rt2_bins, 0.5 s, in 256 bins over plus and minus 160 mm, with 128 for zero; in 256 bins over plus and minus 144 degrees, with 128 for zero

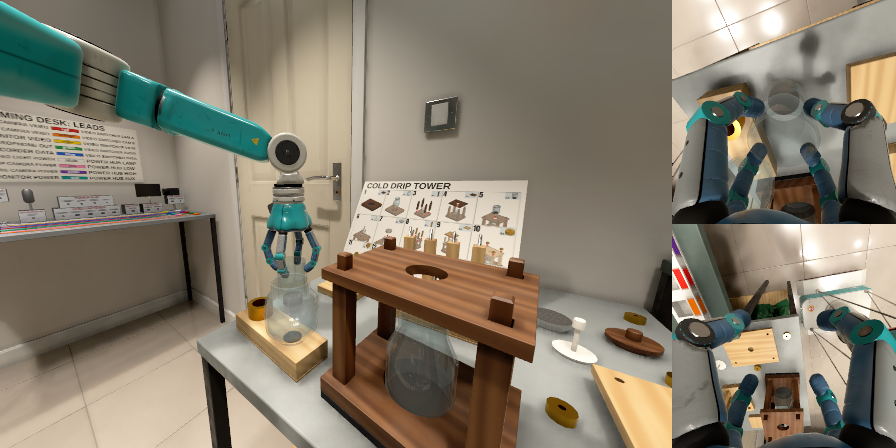R 312 -320 328, 1 1 -100, -57 82 0, 78, tips 0 -46 123, 45 0 123, 0 46 123, -46 0 123. L 453 372 96, 0 0 -100, 90 43 0, 51, tips 0 32 122, 31 0 122, 0 -32 123, -32 0 122. Base. Head 35 10. Camera 154 54 258, 81 57 -18, 57 -82 0

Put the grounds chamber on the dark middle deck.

0 128 128 128 128 128 128 97 128 128 128 128 128 128 128 128 128 128 128 128 124 111 207 128 128 125 183 128 128 128 128 128 128 128 128 128 128 128 128 128 128 128 128 128
